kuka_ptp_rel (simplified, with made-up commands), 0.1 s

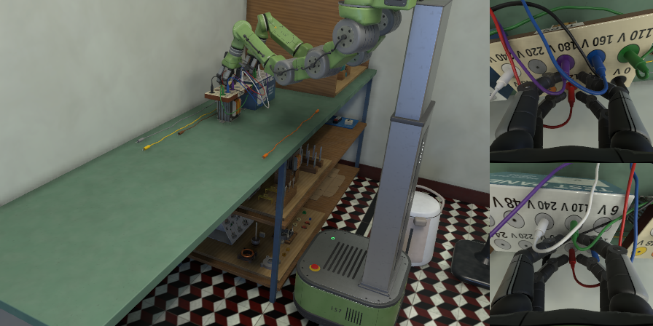R joints 6 32 31 56 137 128 34, 695 -248 165, 29 1 -96, -10 99 -2, 17, tips 18 -17 146, 18 16 146, -18 15 146, -18 -12 145. L joints -21 46 10 61 132 123 57, 691 -17 162, 31 -3 -95, 17 99 2, 16, tips 18 17 146, 18 -15 147, -18 -16 146, -18 15 146. Torso joints 690. Base. Camera -301 1691 742, 41 -80 -44, -88 -47 3

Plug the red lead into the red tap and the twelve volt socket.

R: GRIP(14.5)
R: SET_ring({ring_x 0.0, ring_y -0.9, ring_z 1.1})
L: GRIP(16.4)
